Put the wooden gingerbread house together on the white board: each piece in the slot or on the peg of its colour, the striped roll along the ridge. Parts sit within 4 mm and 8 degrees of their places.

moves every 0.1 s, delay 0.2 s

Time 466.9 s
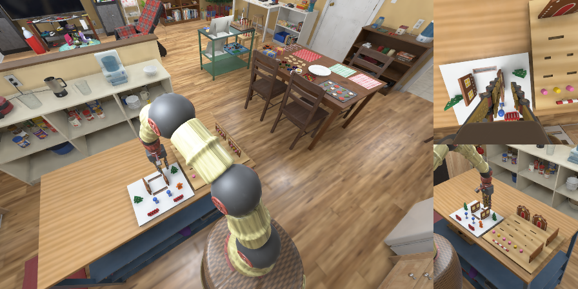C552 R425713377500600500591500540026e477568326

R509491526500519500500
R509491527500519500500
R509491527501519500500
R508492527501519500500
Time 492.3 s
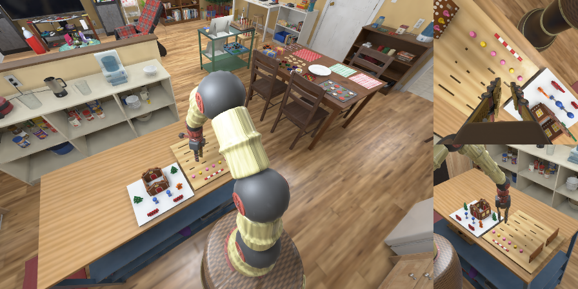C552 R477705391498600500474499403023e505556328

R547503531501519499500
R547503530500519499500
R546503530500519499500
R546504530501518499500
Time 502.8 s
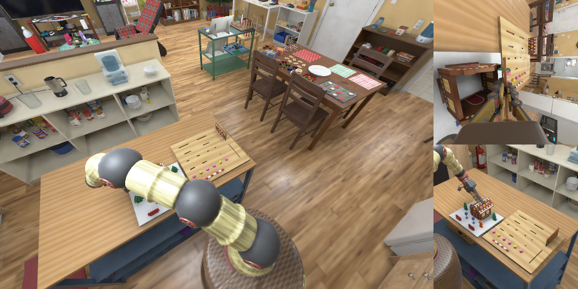C552 R417710366570558543550418530005e441598308

R500501499
R500500499
R500501499
R499501498
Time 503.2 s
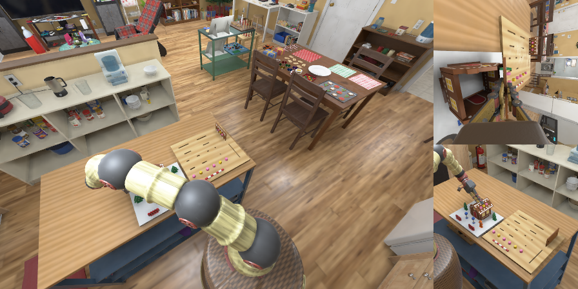C552 R416711366570558543550418530005e440599307

R500501498
R501499499e493506503
Re493505502
hold
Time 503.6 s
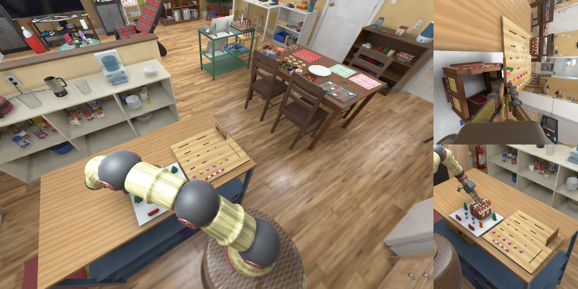C552 R415712365570558543550418530005e439600307

hold
R501500499
R500501499500500500518
R500501499
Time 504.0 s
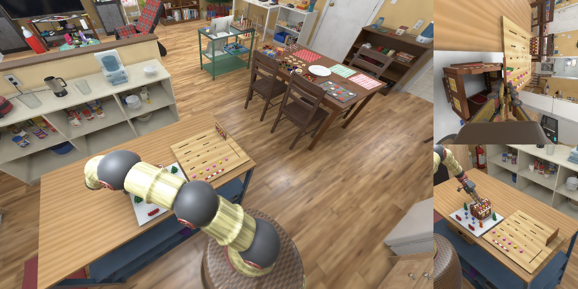C552 R415713365569558543550419530005e439600307

hold
hold
hold
hold
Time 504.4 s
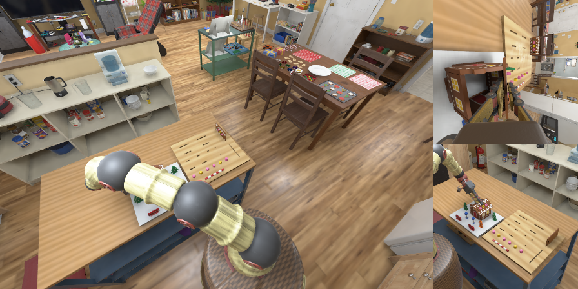C552 R415713365570558543549418530018e439601307

hold
hold
R497494496
R491489493
R483483489
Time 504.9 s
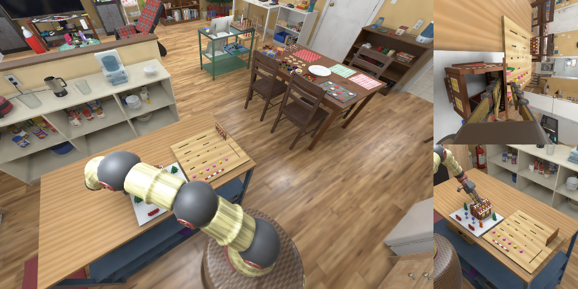C552 R415713365570558543549418530024e439601307

R480479487
R486476489499500502500
R498477496497501505500
R516480507495500508500
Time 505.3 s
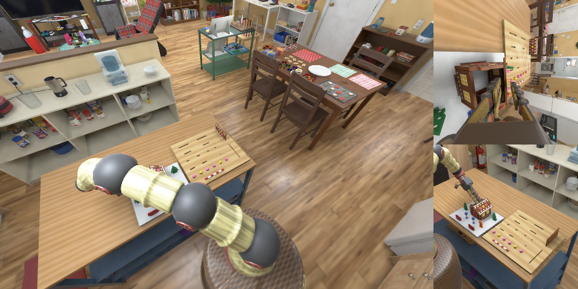C552 R408708361569558543550418530024e437600304

R531484517494500510500
R542489523492500512500
R546493525491501513500
R547496526491501514500
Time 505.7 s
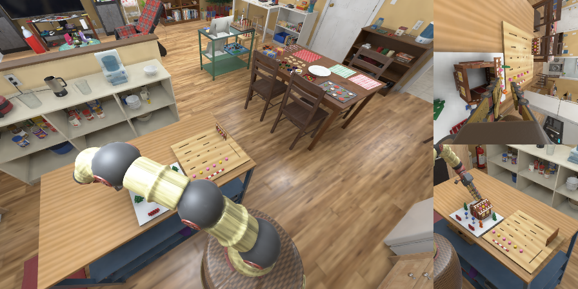C552 R415700364562569538559428536024e450581308

R546498526492500514500
R546499526492500514500
R547499526491500514500
R548500526491500514500
